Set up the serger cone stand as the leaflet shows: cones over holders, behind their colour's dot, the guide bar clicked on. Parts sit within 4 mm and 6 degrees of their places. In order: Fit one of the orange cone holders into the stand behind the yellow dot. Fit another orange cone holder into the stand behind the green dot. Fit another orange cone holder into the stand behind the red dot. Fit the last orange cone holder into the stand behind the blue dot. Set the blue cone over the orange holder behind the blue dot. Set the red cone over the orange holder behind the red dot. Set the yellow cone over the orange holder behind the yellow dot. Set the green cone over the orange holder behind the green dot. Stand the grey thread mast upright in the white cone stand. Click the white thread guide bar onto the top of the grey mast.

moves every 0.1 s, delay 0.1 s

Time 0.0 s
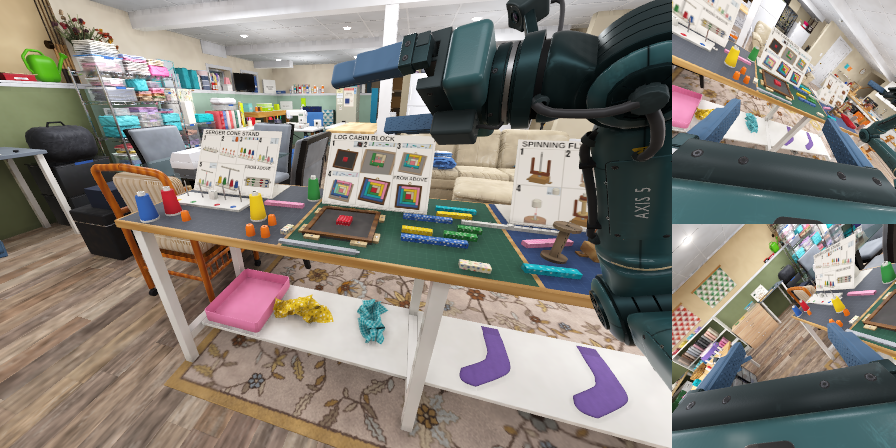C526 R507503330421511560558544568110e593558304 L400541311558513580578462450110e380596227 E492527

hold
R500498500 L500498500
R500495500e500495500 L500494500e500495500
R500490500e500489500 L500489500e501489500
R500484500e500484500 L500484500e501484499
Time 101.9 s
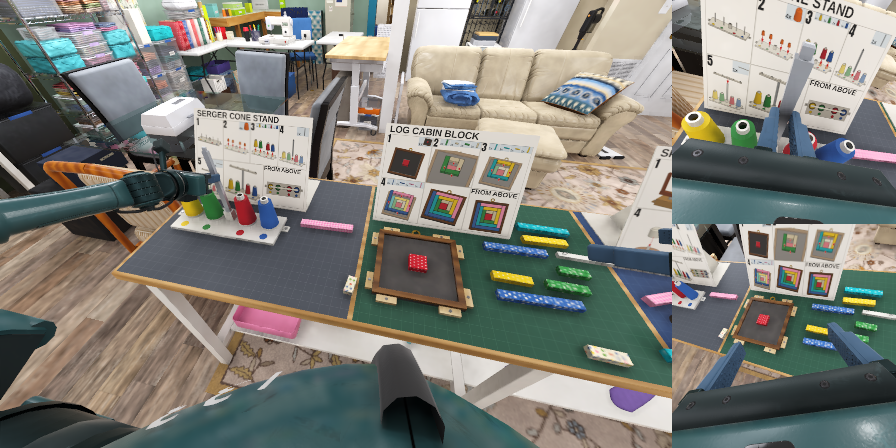C544 R594562302482564574597500523110e620581211 L413600396521544587597500476015e376548283 E512544

hold
hold
hold
hold
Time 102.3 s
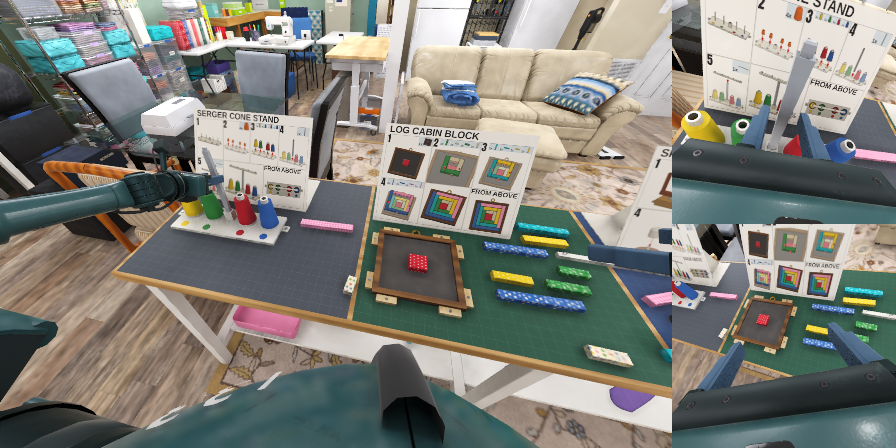C544 R595562302482564574597500523110e620581211 L413601396521544587597500476042e376548283 E512544

hold
L499499499
L499497493498501501500
L498494483496503502500
L498490470493505504500
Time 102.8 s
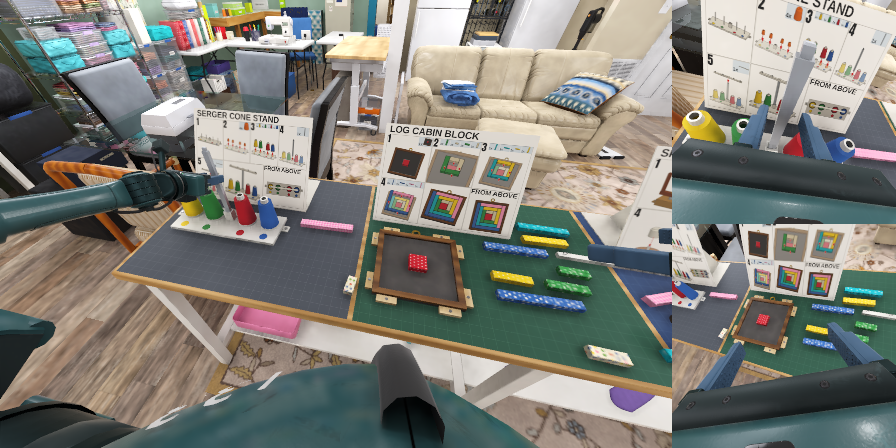C544 R595562302483564574597500523110e620581211 L413600396521544587597500476042e375547282 E512544

L500492459490507505500
L505500451489508505500
L509509447489509505500
L511513447488509506500
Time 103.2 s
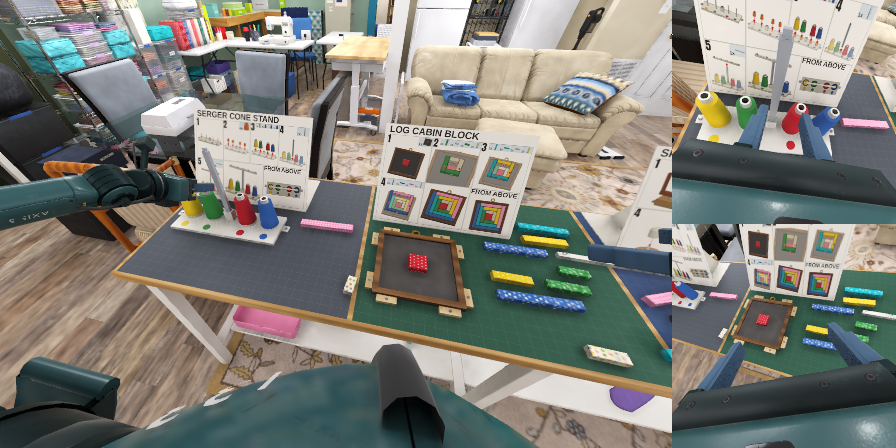C544 R595562302482564575597500523110e620581211 L413597379525557578594503467042e370541271 E512544

L514515450488509506500
L518517454488510507500
L523519462487510507500
L528519478486510507500
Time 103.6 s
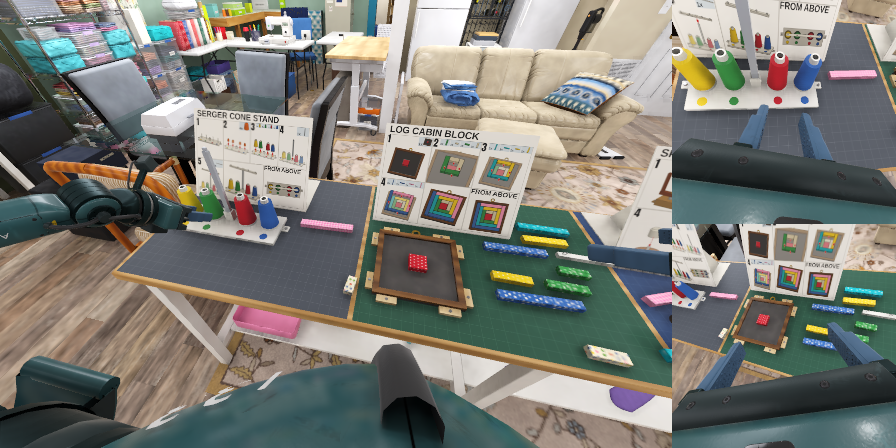C544 R595562302482564574597500523110e620581211 L418602360529570566590504456042e367542260 E512544

L533520494486510507500
L537519510487510507500
L539518520488510507500
L536515525489508506500
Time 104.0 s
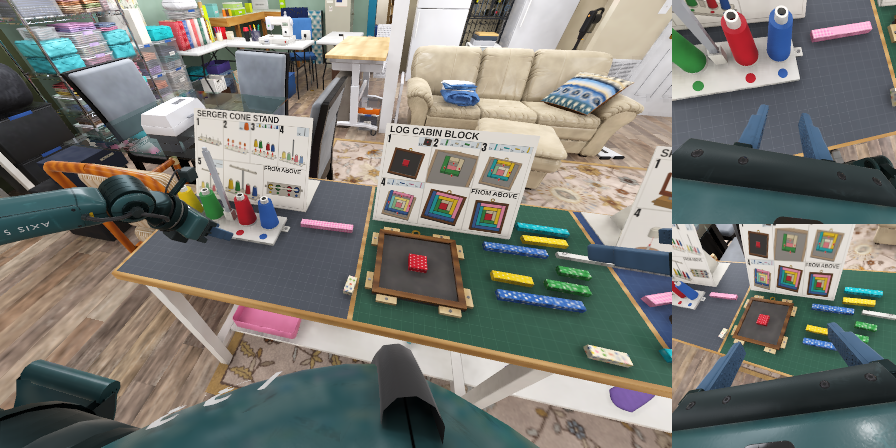C544 R595562302483564574597500523110e620581211 L432611353529585544580503441042e371542274 E512544

L531512525491506505500
L522508518494505503500
L514505511496503502500
L506502505
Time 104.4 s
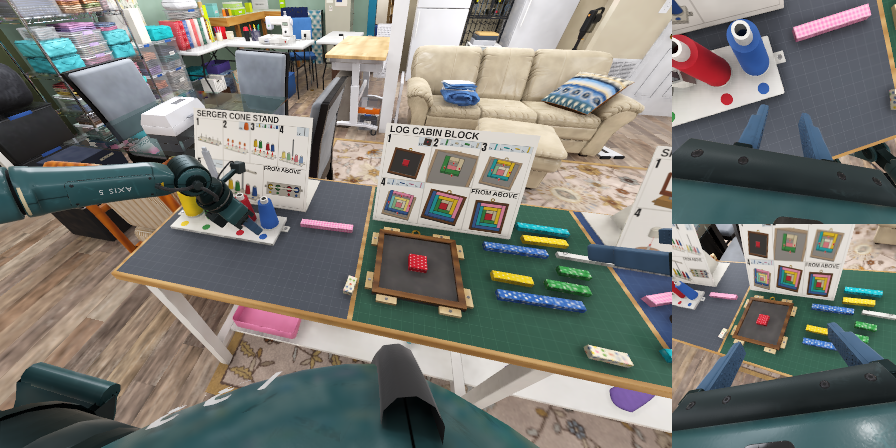C544 R594563302483564574597500523110e620581210 L445617363526592529574500432042e383542294 E512544

L502500502
hold
L500500500
B500500499
B503498494
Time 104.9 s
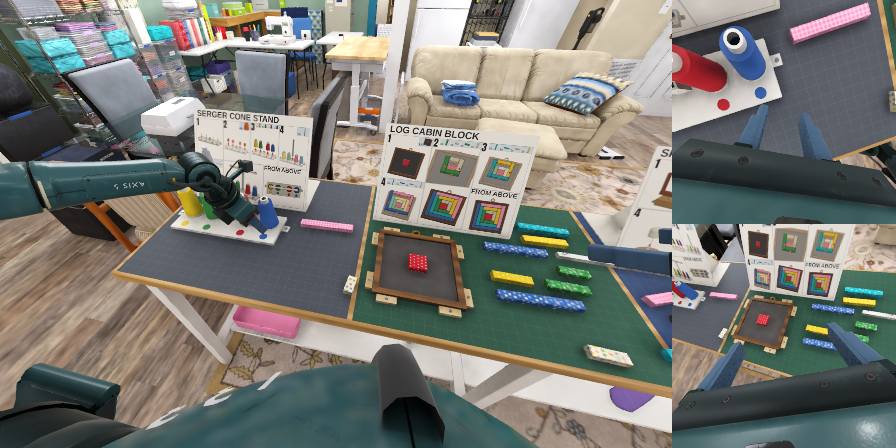C544 R595562302483564574597500523110e620581211 L447617364526593527573500432042e385542296 E512544

B506494486
B510491476
B514487466
B518484457
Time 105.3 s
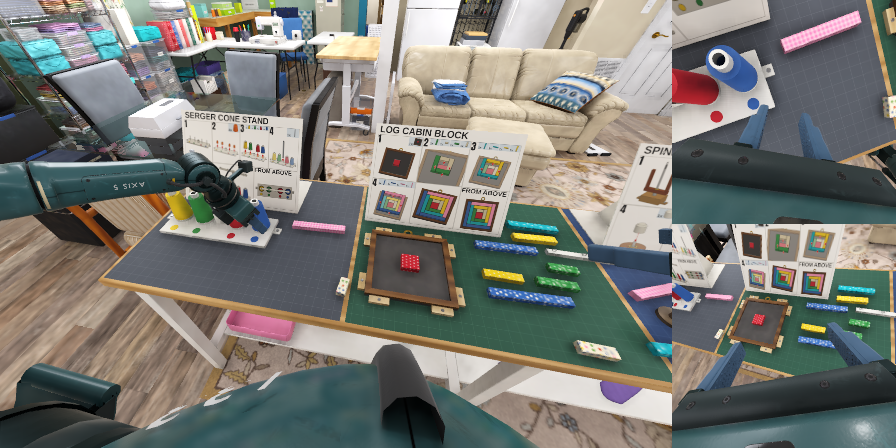C544 R595562302483564574597500523110e620581211 L447617364526593527573500432042e385542296 E512544

B521481450
B523478443
B526475436
B528473431
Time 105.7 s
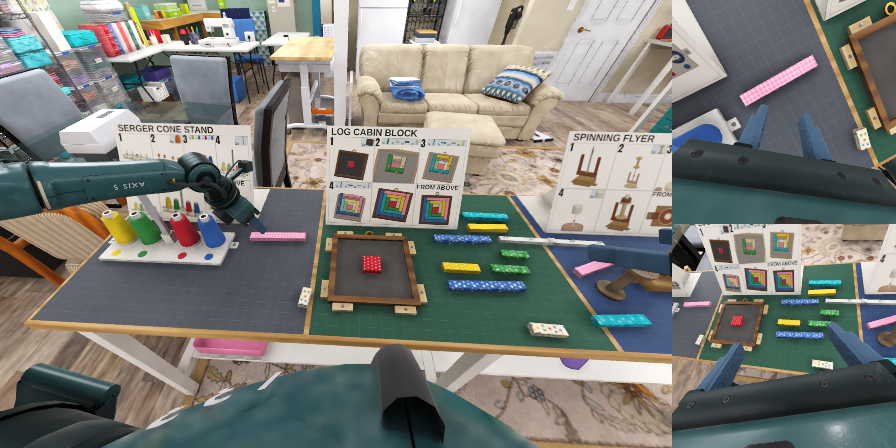C544 R595562302483564575597500523110e621581211 L447617364526593527573500432042e385542296 E512544

B530471426
B531469422
B531469420
B532468418
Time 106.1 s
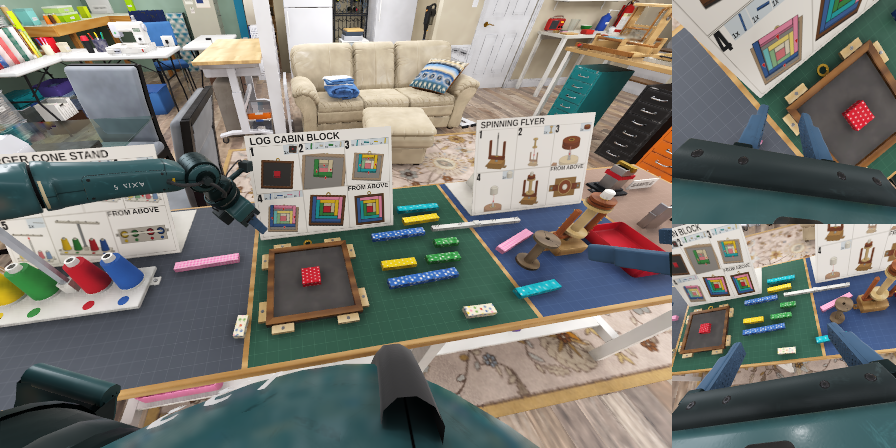C544 R595562302483564574597500523110e622581208 L447618364526593527573500432042e390542301 E512544

B532468419
B533468419
B532468419
B531469422
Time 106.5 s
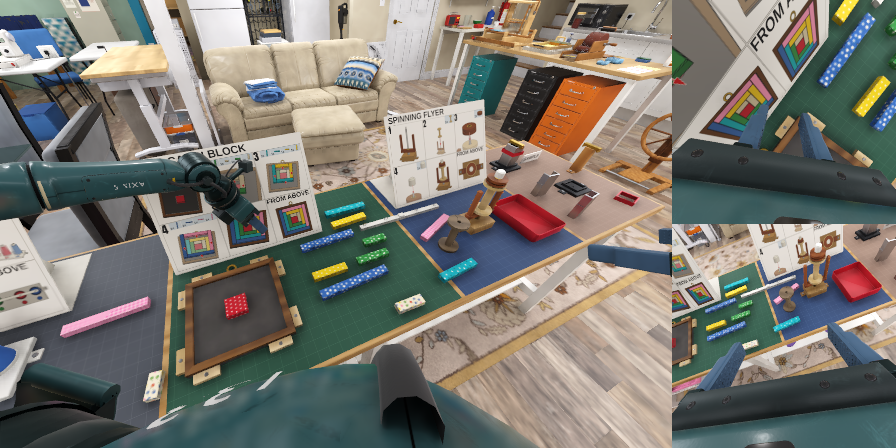C544 R595562302482564574597500523110e622581208 L447617364526593527573500432042e390542301 E512544

B529471427
B527474432
B525476438
B523479444
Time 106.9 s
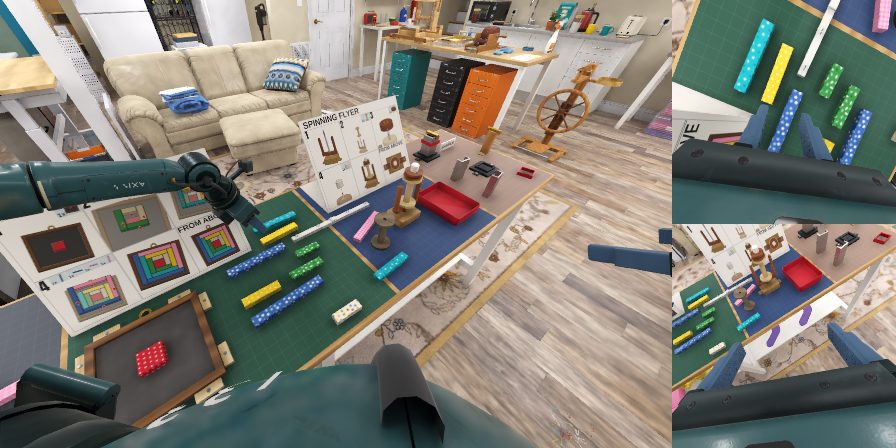C544 R594562302482564574597500523110e620581210 L447617364525593527573500432042e385542296 E512544

B520481451
B516485459
B513488469
B510492478
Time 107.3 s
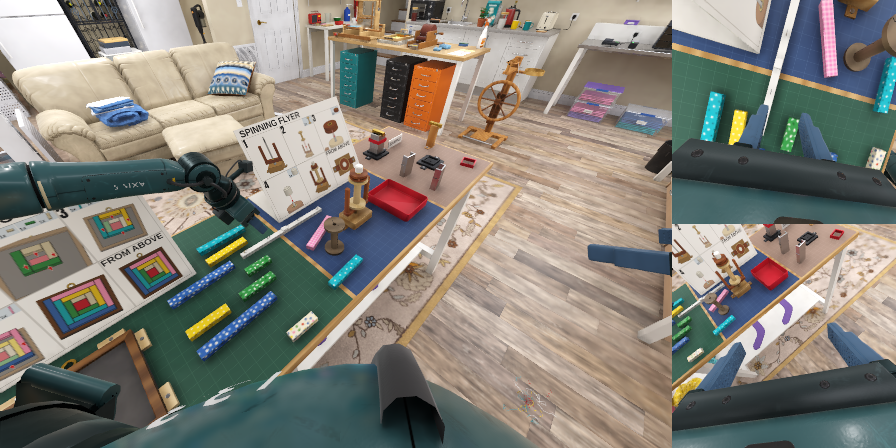C544 R594563302482564574597500523110e621581209 L447617364525593527573500432042e387542298 E512544

B506495487
hold
hold
hold
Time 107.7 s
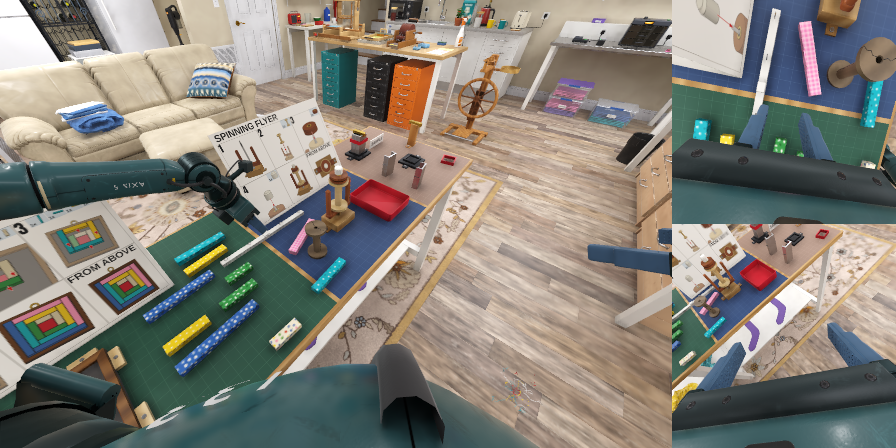C544 R594563302482564574597500523110e620581210 L447617364525593527573500432042e385542296 E512544

hold
hold
hold
hold
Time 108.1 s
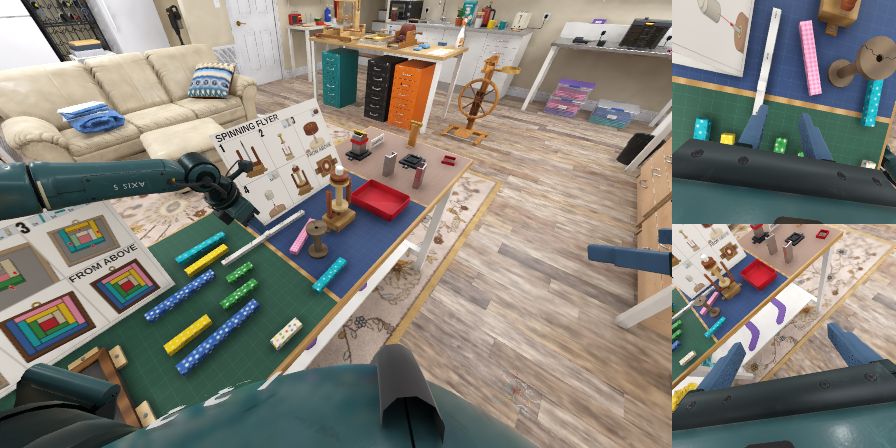C544 R594562302482564574597500523110e620581211 L447617364526593527573500432042e385542296 E512544

L500494501500500500508
L499490503
L498497509500499500500
L497510515
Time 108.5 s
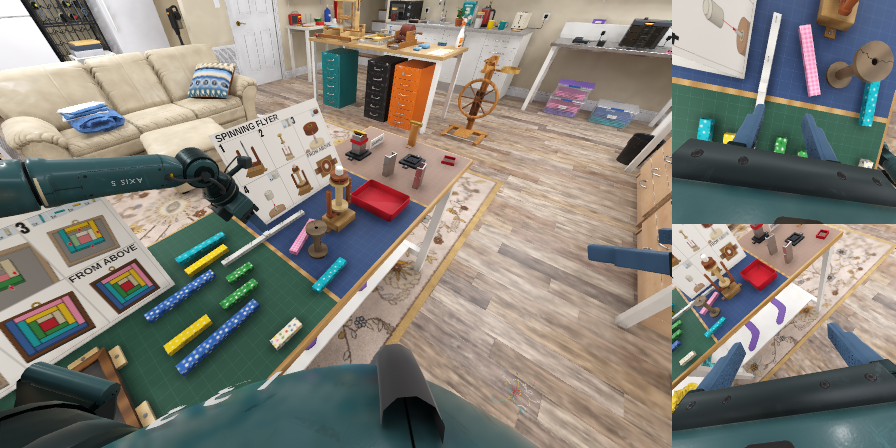C544 R595562302483564574597500523110e620581211 L447615365526593527573500432050e385542296 E512544

L497522516
L496527515
L497523511
L498515508501499500500
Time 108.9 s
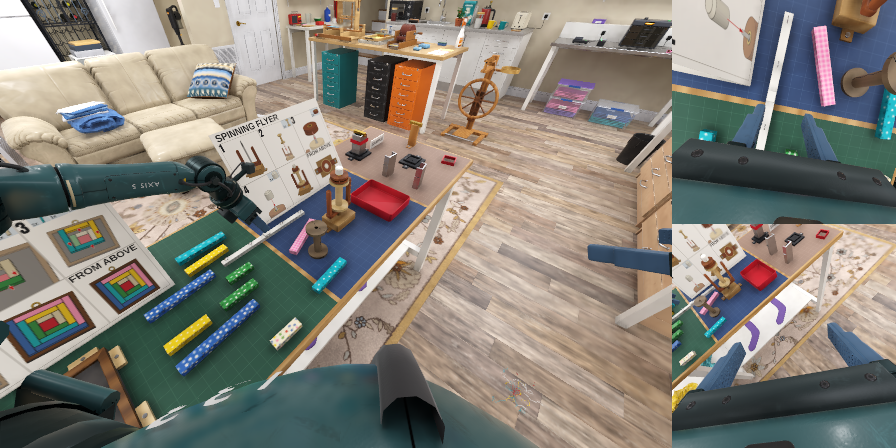C544 R595562302483564574597500523110e620581211 L446623371525593527574500432050e389545300 E512544

L499508504
hold
hold
hold
L500505503500501500488
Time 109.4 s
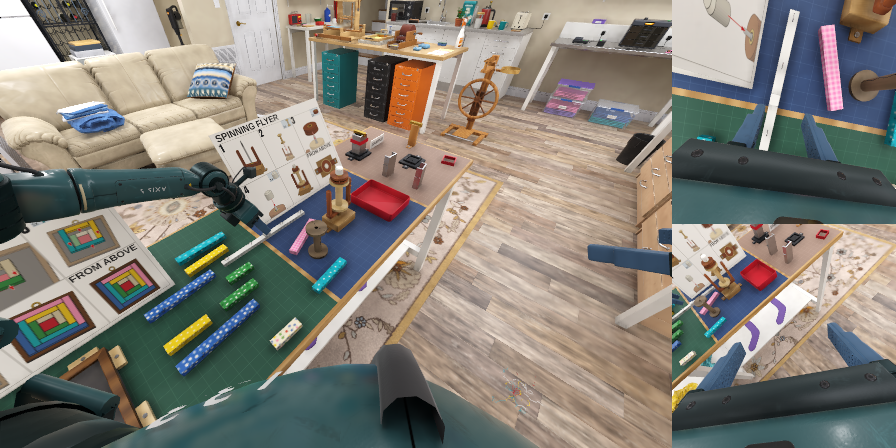C544 R595562302483564574597500523110e620581211 L445627373525593528574500433050e391547301 E512544

L500511507
L501518511500501500500
L501523513500501500500
L501523509500501500500
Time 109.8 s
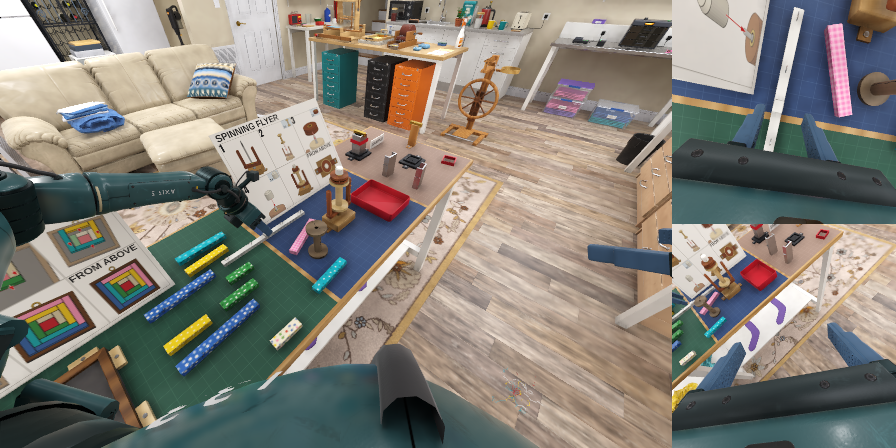C544 R595562302483564574597500523110e620581211 L446633377526593527573500432050e393549303 E512544

L500520504
L500515501
L500511500500500500462
L500507500
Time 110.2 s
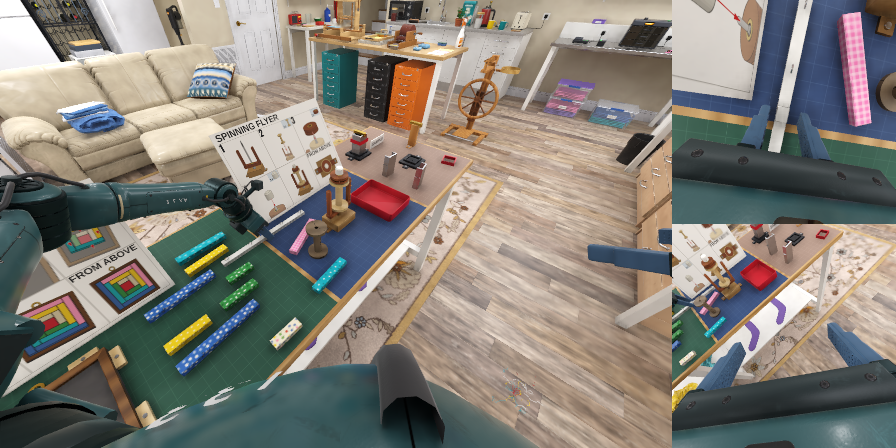C544 R595562302483564574597500523110e620581211 L446640378526593527573500431038e398554306 E512544

L500504500
hold
hold
L501493499500503500500
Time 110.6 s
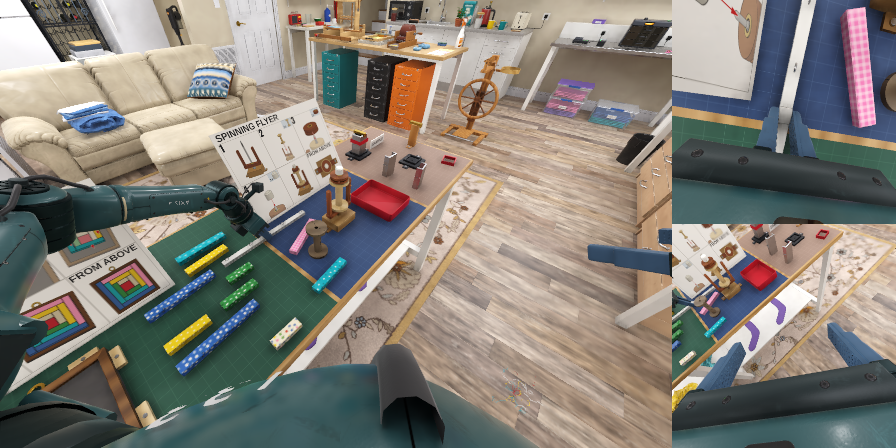C544 R595562302483564574597500523110e620581211 L446642378526593527573500431016e398555306 E512544

L501485497500506500500
L502473495500510500500
L503464493500514500500e490483496
L504457493500517500500
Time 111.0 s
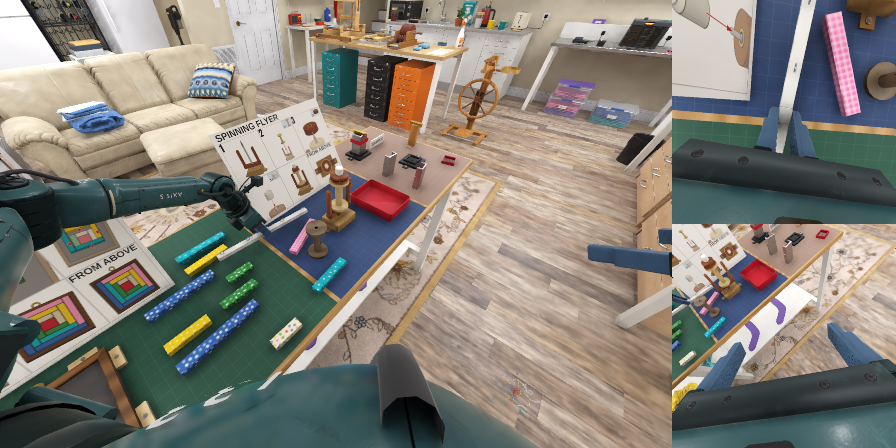C544 R595562302482564574597500523110e620581211 L446636377528593525567500425016e396553305 E512544

L504455492500518500500
L504455492500519500500
L504455492500519500500
L504455492500519500500
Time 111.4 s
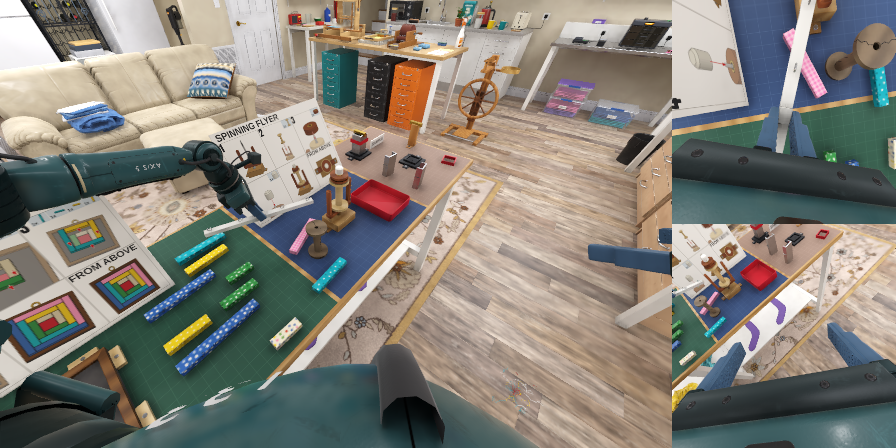C544 R595562302482564574597500523110e620581211 L448617374533593517545500411016e392545302 E512544

L503456492499518500500
L503455492499518500500
L504456492500518500500
L504456492500518500500e505483504
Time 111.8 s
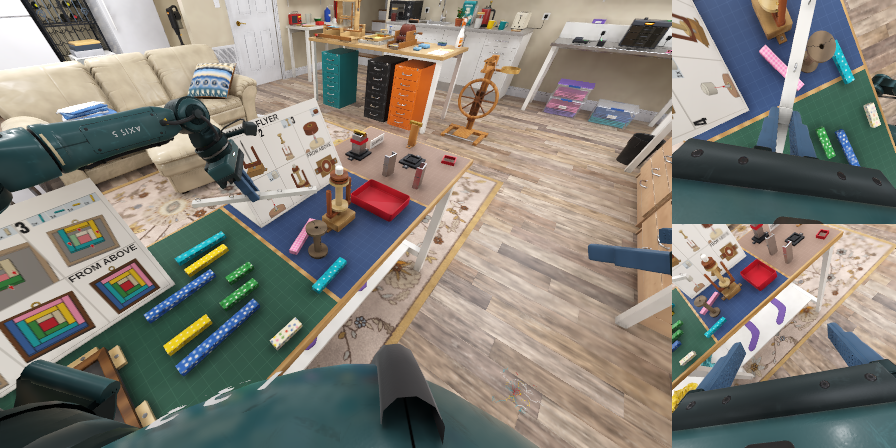C544 R595562302483564574597500523110e620581211 L449595370537593506515500401016e391540302 E512544

L503455492500518500500
L502457492500517500500
L502461492499516500500
L502470494499512500500
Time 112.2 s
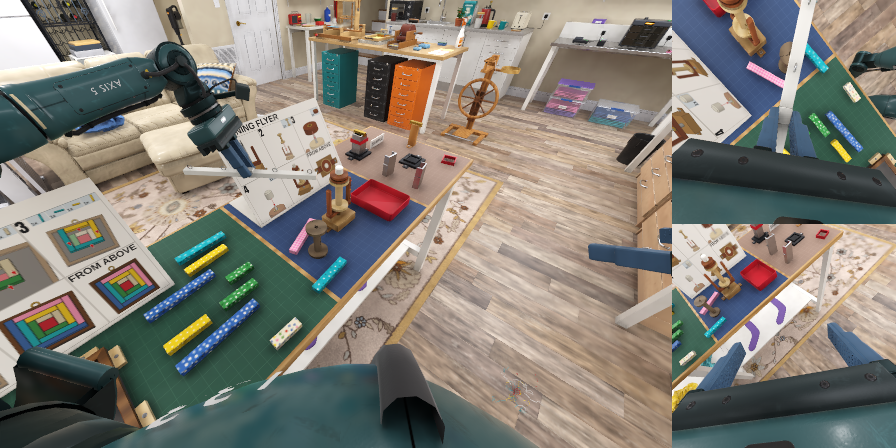C544 R595562302483564574597500523110e620580211 L450576367537593496489500401016e393533303 E512544

L502481497500508500500
L501490499
L500497500500501500500
hold
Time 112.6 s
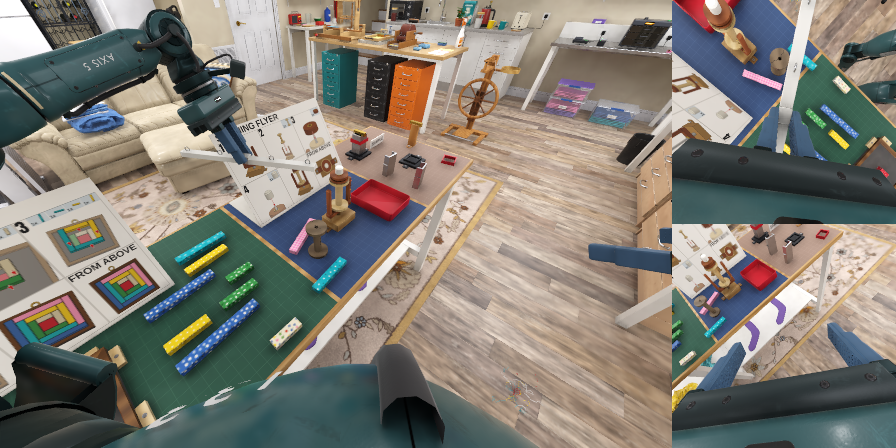C544 R595562302483564574597500523110e620580211 L451569366537593492479500402016e395530304 E512544

hold
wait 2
B499502502
B497504506
B494508511
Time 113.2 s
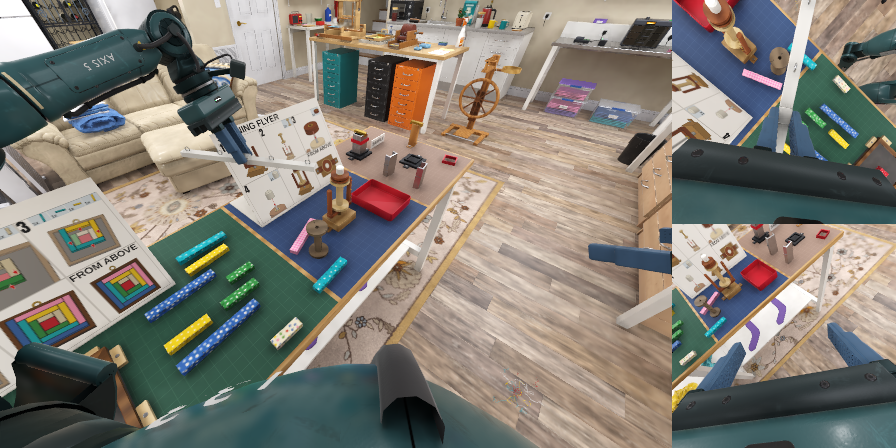C544 R594562302482564574597500523110e620580211 L451569366537593492479500402016e395530305 E512544

B491511516
B489514520
B487517524
B485519528
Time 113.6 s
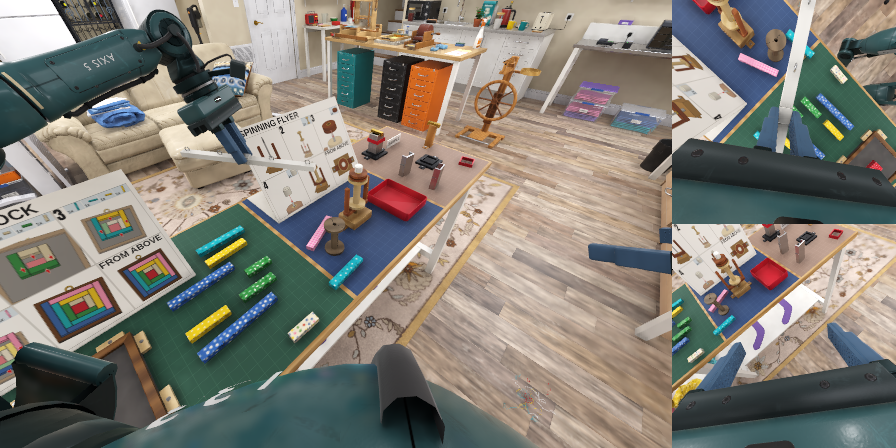C544 R594562302482564574597500523110e620580211 L451569366537593492479500402016e395530304 E512544

B482522532
B480524535
B478527539
B476529543
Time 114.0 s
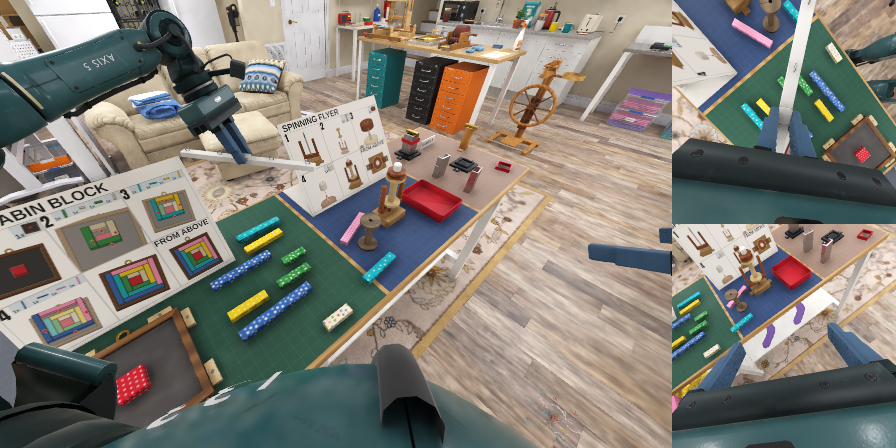C544 R594562302482564574597500523110e620580211 L451569366537593492479500402016e395530304 E512544

B475530545
B473532548
B472534550
B471536552
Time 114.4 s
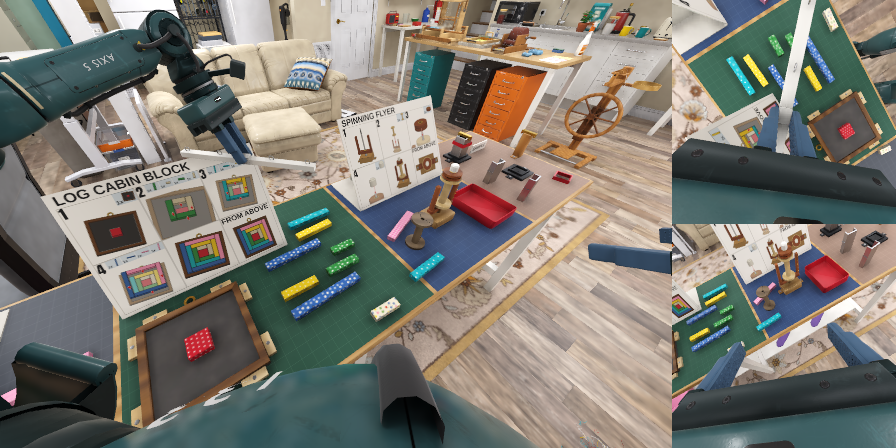C544 R594562302482564574597500523110e622580209 L451569366537593492479500402016e399530307 E512544

B470536553
B468537556
B468537556
B468538557
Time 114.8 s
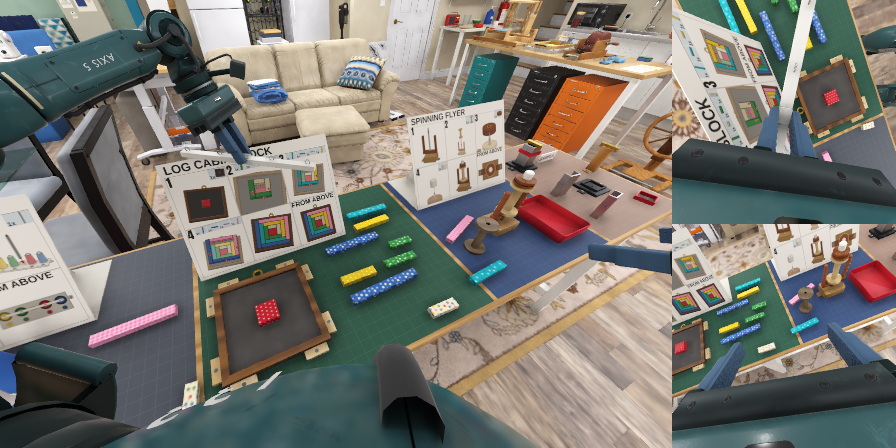C544 R594562302483564574597500523110e623580209 L451569366537593492479500402016e399530308 E512544

B468538556
B468538556
L501499499 B468538556
B469537555
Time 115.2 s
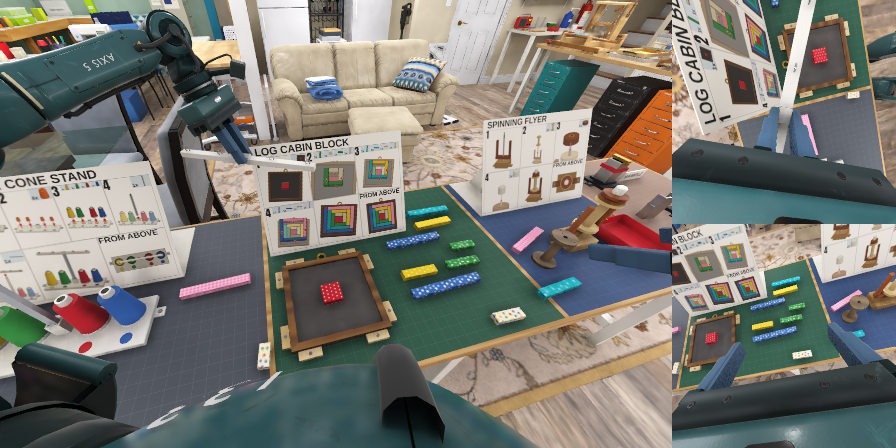C544 R594562302482564574597500523110e623580209 L451569366537593492479500402016e399530308 E512544

B471536553
B471535552
B472533549
B474532547
